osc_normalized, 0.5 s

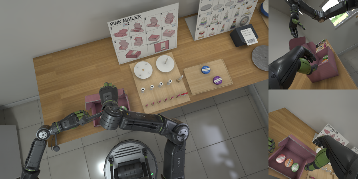R 527 -26 301, 1 1 -100, 100 6 1, 86, tips 15 -3 124, 21 98 125, 4 97 125, -12 98 122, -27 96 107. L 471 137 108, 12 -67 -74, -14 72 -68, 12, tips 15 -34 124, 21 -61 125, 4 -63 125, -12 -62 121, -28 -64 109. Base. Camera 376 -121 1050, 22 -4 -97, -21 -98 0

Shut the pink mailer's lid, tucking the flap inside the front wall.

[0.001, 0.001, 0.000, 0.000, 0.000, 0.000, -0.79, 0.000, 0.000, 0.000, 0.000, 0.000, 0.000, 0.000, 0.000, 0.000, 0.000, 0.000, 0.000, 0.000, 0.000, 0.000, 0.062, -0.070, -0.214, 0.000, 0.002, -0.141, 0.68, 0.000, 0.034, 0.004, 0.000, -0.011, 0.000, 0.000, 0.003, -0.001, 0.000, 0.000, 0.000, 0.000, 0.000, 0.000, 0.000, 0.000, 0.000]
